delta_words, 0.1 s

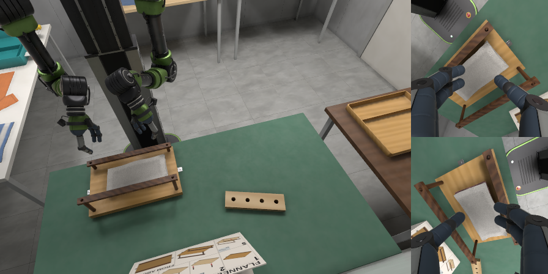R -474 727 515, 4 99 -14, 6 14 99, 45, tips 0 -32 145, 12 31 147, -12 31 147. L -267 728 570, -6 100 -3, 82 4 -57, 46, tips 0 32 146, 12 -31 147, -12 -31 147. Base. Camera 1773, -3 80 60, 100 4 0

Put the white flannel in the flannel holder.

done
